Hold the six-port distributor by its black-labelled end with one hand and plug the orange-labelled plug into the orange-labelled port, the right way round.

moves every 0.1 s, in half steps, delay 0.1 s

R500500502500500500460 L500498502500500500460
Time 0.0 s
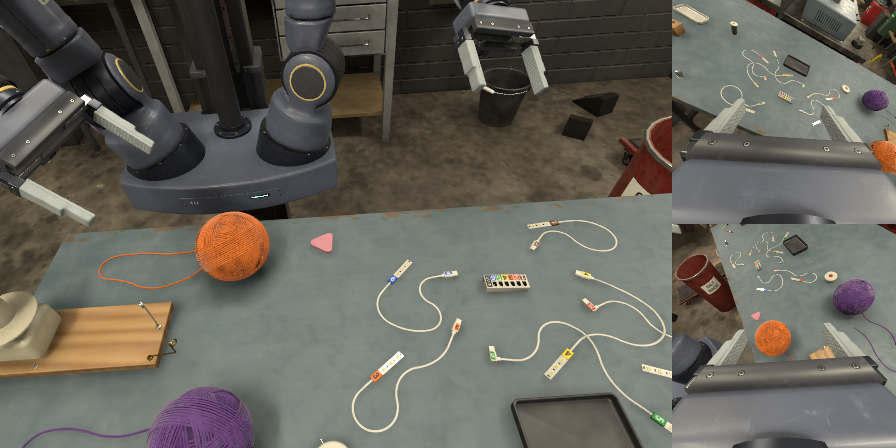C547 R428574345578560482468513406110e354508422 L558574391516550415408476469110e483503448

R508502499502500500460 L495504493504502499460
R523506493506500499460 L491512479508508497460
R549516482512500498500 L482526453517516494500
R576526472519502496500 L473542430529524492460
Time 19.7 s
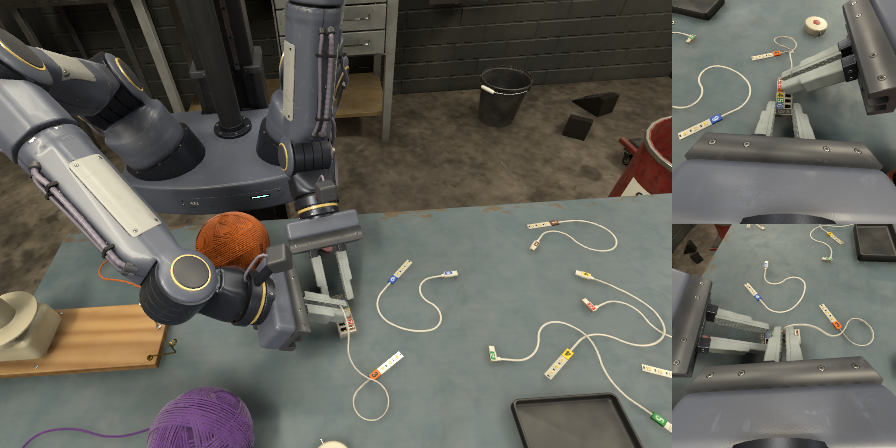C547 R493623327577560520525500403005e398545358 L491627334519560422403500476024e490516396

R498516502
R500514502
R500512502
hold
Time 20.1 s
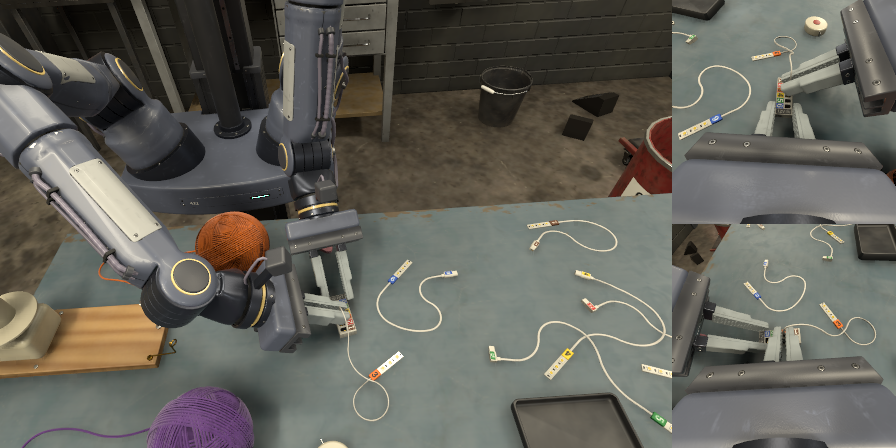C547 R493624327578560520525500403005e398546357 L491627334520560422403500476024e490516396

R498508502
R498504502
R498500502
R498496502
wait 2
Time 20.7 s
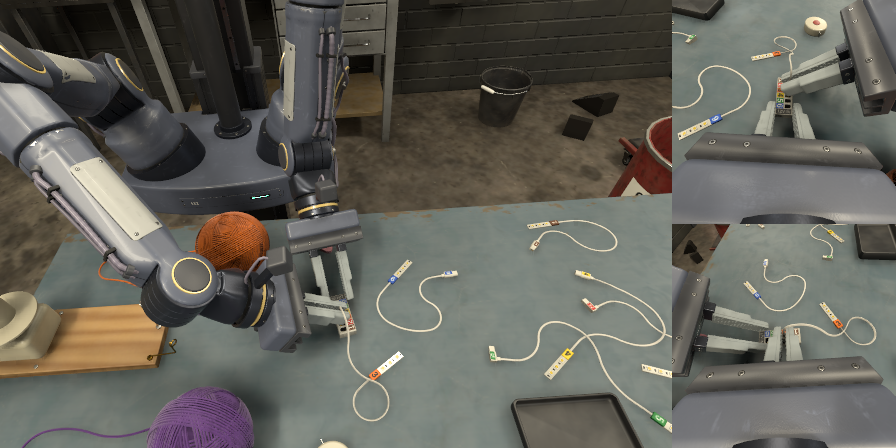C547 R493624327577561520525500403005e398545358 L491627334519560422403500476024e490516396

hold
R500496502500500500510
hold
hold
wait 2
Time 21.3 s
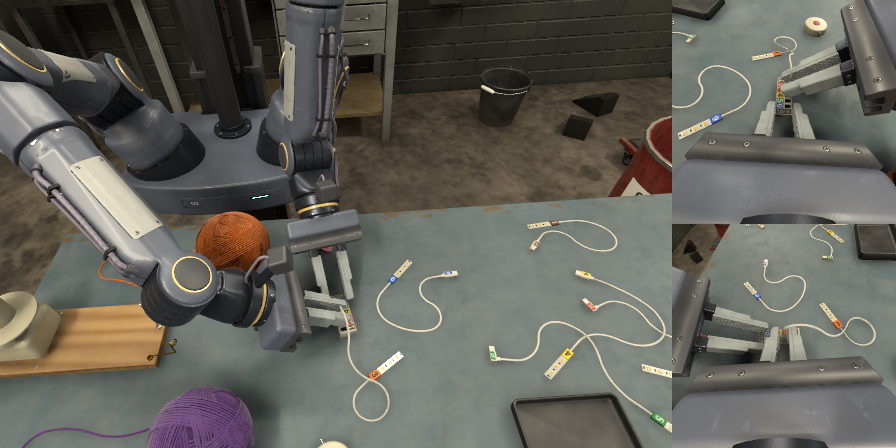C547 R493623327577561520525500403015e398545358 L491627334519560422403500476024e490516396

hold
R494496499
R488492498
R476480497
R459462492
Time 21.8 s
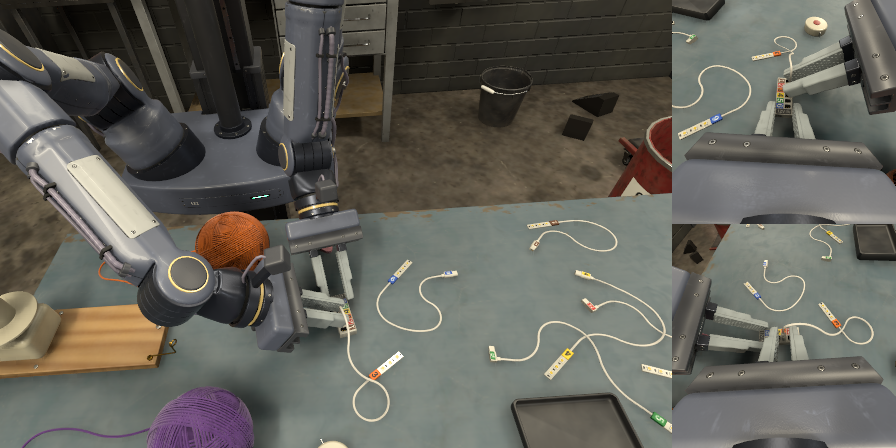C547 R492622326577561520525500403015e396544358 L491627334519560422403500476024e490516396

R449446489
R451442489
R463448493
R476464495
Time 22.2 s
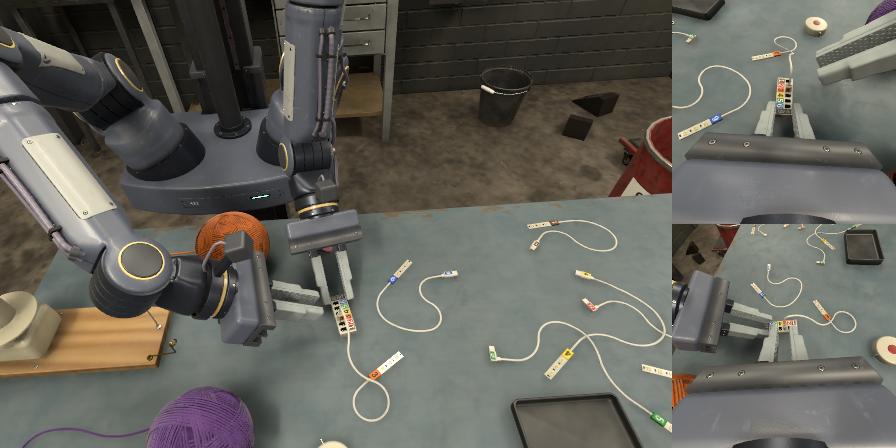C547 R482612324577561520525500403015e389536362 L491627334519560422403500476024e490516396

R486478498
hold
hold
hold
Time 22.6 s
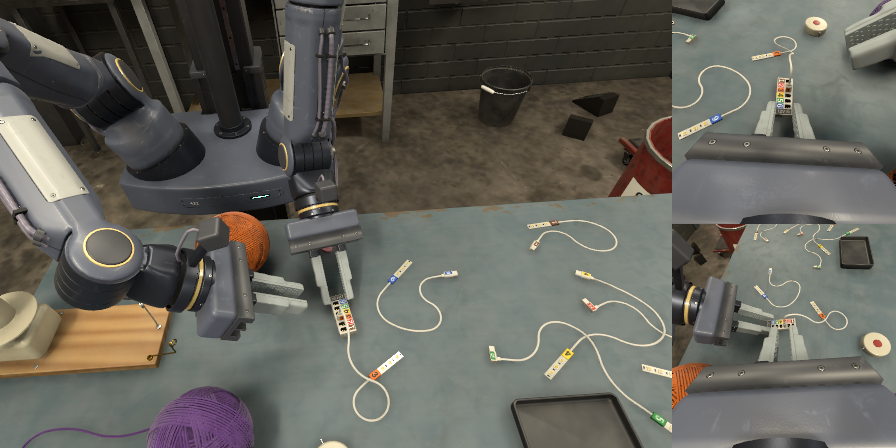C547 R480608323577561520525500403015e388535363 L491627334519560422403500476024e490516396

R500498502
hold
R502498502
hold
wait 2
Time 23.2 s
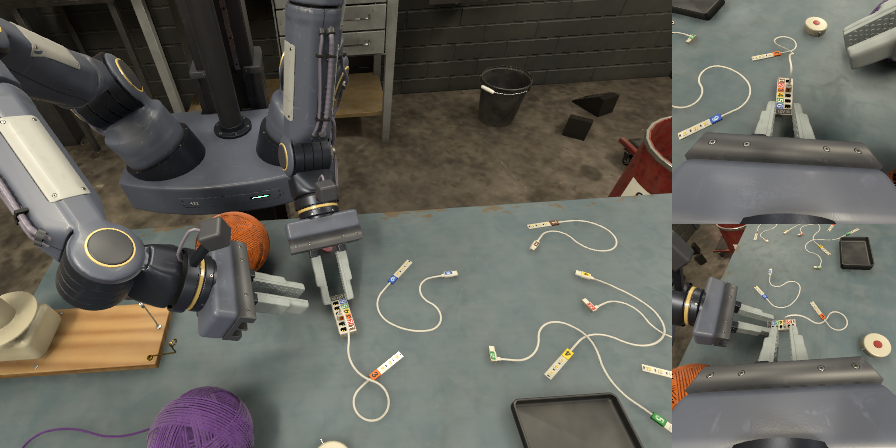C547 R480608323577561520525500403015e388535363 L491627334519560422403500476024e490516396

L498500502500500500518
hold
hold
hold
hold
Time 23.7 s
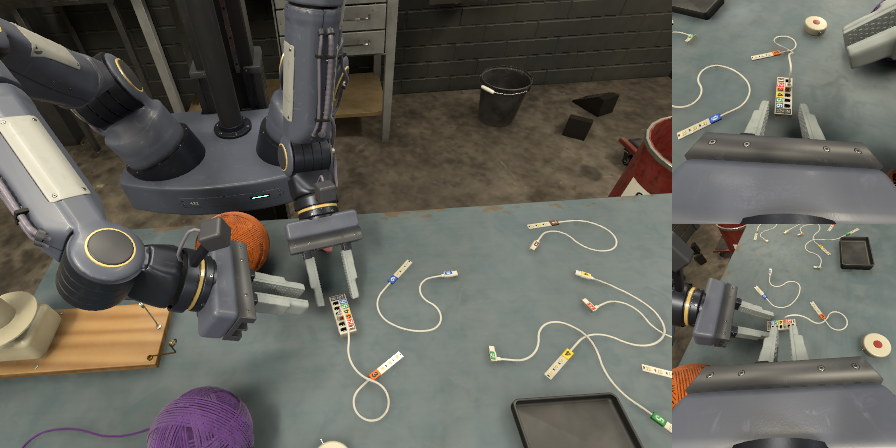C547 R480608323577561520525500403015e388535363 L491627334519560422403500476042e490516396

hold
L499496506
L498490512
L495478525e522486529
L490462541
L489450549
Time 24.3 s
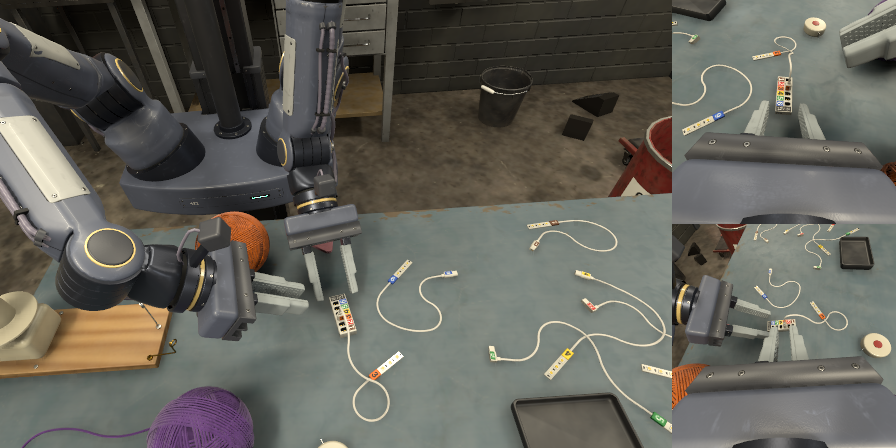C547 R480608323577561520525500403015e388535363 L490624338519560422403500476042e493513402

L488442547
L491448537
L492464527
L496482516
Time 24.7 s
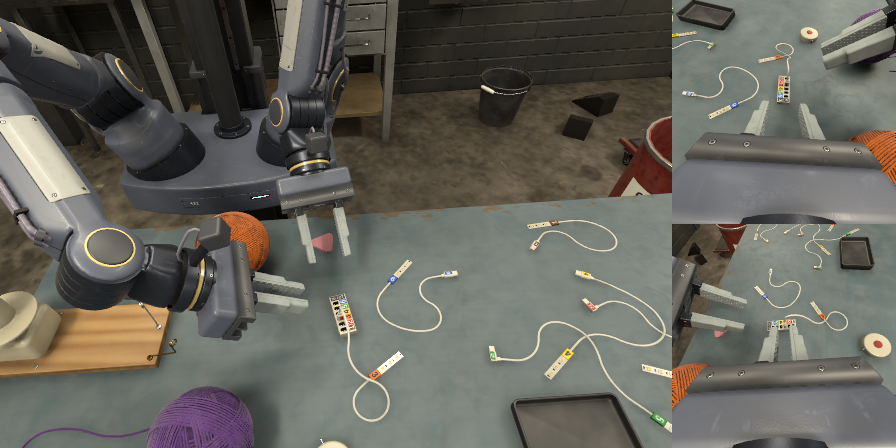C547 R480608323577561520525500403015e388535363 L488613346519560422403500476042e497507420

L497492506
L500496502
hold
hold
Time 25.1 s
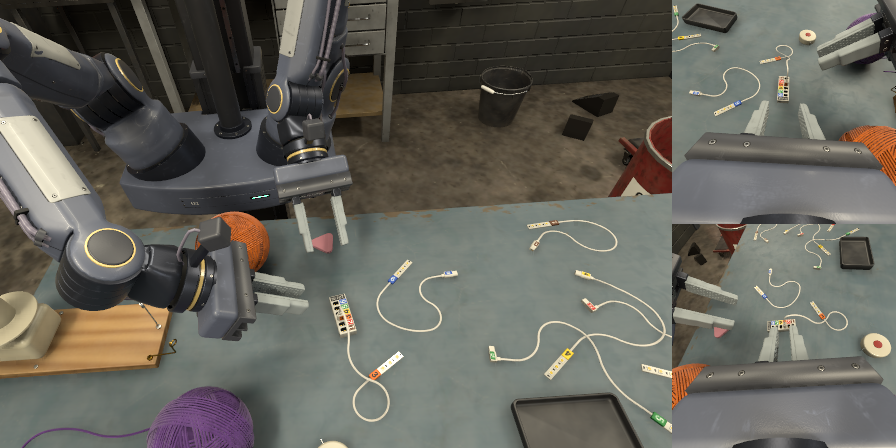C547 R480608323577561520525500403015e388535363 L488612348519560422403500476042e498507422

hold
hold
hold
hold
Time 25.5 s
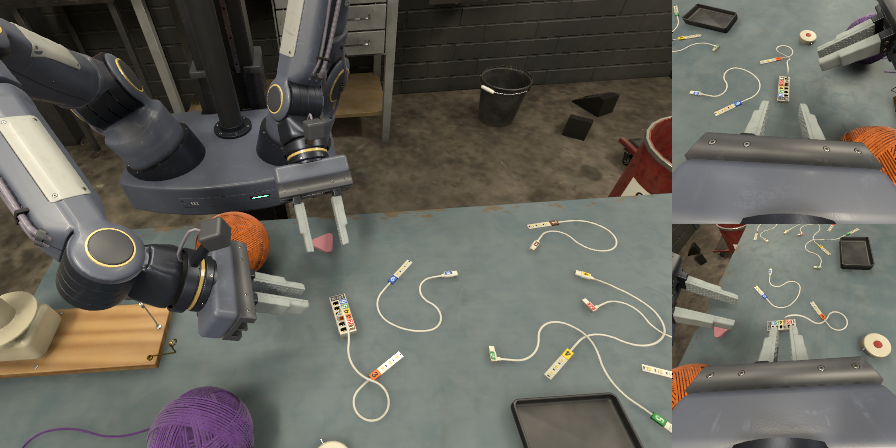C547 R480608323577561520525500403015e388535363 L488612347519560422403500476042e498507422

hold
hold
hold
hold
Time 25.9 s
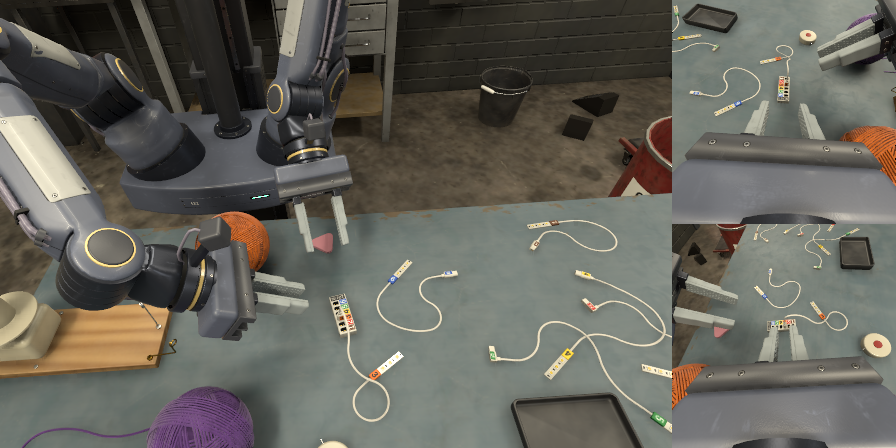C547 R480608323577561520525500403015e388535363 L488612347519560422403500476042e498507421

done
